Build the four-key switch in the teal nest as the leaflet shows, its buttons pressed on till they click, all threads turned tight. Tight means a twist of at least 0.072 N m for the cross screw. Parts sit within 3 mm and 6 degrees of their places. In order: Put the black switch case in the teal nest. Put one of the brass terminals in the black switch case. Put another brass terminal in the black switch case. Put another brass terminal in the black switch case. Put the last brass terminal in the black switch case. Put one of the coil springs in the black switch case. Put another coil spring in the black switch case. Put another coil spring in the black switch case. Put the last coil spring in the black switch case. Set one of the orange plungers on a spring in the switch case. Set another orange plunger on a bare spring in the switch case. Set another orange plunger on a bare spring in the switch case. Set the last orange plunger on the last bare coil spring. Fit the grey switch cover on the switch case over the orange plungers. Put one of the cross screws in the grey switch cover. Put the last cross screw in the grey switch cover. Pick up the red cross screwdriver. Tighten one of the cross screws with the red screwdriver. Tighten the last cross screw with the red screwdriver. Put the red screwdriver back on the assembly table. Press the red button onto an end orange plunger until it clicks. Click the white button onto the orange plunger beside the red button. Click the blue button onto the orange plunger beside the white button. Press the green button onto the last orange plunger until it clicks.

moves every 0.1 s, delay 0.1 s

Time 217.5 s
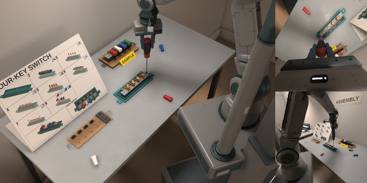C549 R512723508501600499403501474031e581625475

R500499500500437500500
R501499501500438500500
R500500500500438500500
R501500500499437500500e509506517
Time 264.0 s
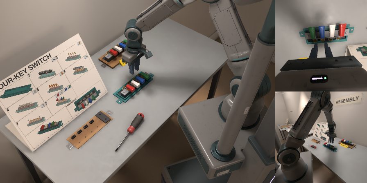C549 R498755504501600499434500425020e563640491

R509510510
R511514512
R508516510e501508512
R504516506
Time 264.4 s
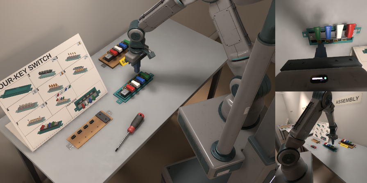C549 R501759508501600499434500424000e564641493

R502513503
R501509500
hold
R501502499
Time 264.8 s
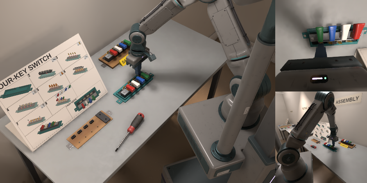C549 R502763509500600499434500424000e563644496

R502502498
hold
R502500498
R499497497
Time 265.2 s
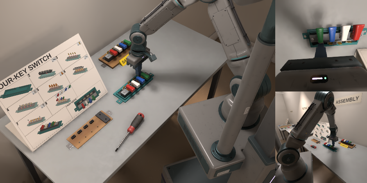C549 R502763508500600499434500424000e563644496

R489497487
R478498477
R472500470
R473500471
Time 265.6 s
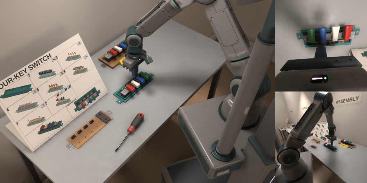C549 R497763502501600499434500424000e560644494

R483502481
R494505493
R501504500
R502502500
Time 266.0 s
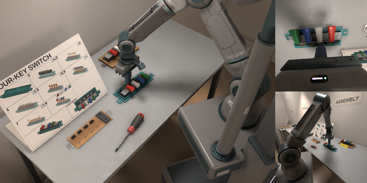C549 R490763496501600499434500424000e554645491

R502502500
R503502500
R502500500
R500498498
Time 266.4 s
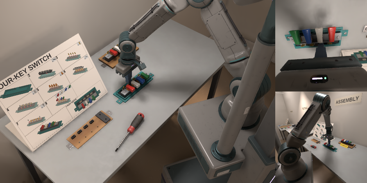C549 R491763495501600499434500424000e555645491

R489497489
R480498480
R483502483
R493505493
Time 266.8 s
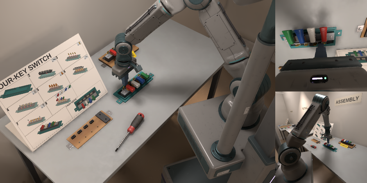C549 R486763490501600499435500424000e552646489

R499503500
R499502501
R498502502
hold
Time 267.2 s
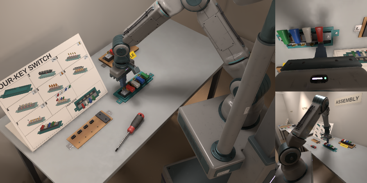C549 R485763490501600499434500425000e550647488

R500500501
R500497501500500500523
R500490501
R502484501
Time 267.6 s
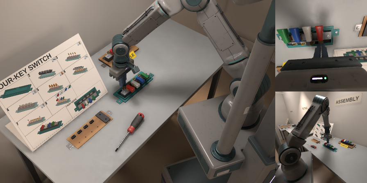C549 R484763490501600499434500424019e550647488

R507482506
R512483511
R512488510
R509493507
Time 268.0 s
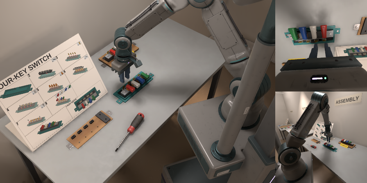C549 R488756493501600500434500425023e555643488

R504497504
R502499502
hold
R501500500
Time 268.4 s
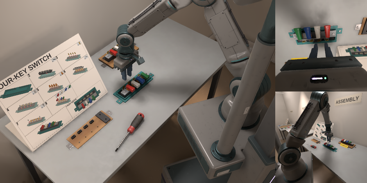C549 R489755494501600499434500425023e557641488

hold
hold
hold
R500493500500500500537
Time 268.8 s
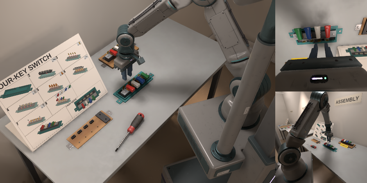C549 R489755494501600499434500424023e557641488

R500485500
R501471499e514489496
R503459498
R508447494
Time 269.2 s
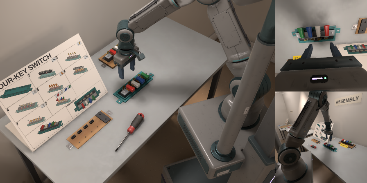C549 R490747494501600500434500424060e560639487

R514444488
R523459480
R529480476
R525495478
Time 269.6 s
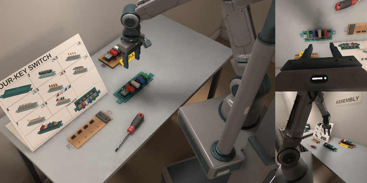C549 R497728488501600500435500424060e571629478

R517499485
R508500493
hold
hold
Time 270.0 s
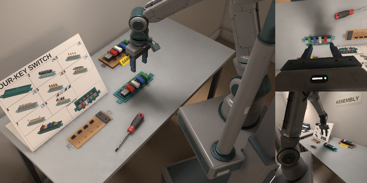C549 R503727483501600500434500424060e577624471

hold
hold
hold
hold
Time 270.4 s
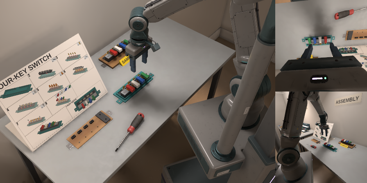C549 R502727483501600500434500424060e577624471

hold
hold
hold
hold
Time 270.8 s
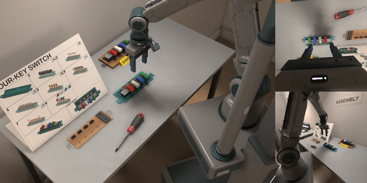C549 R502727483501600500434500425060e577624471

done
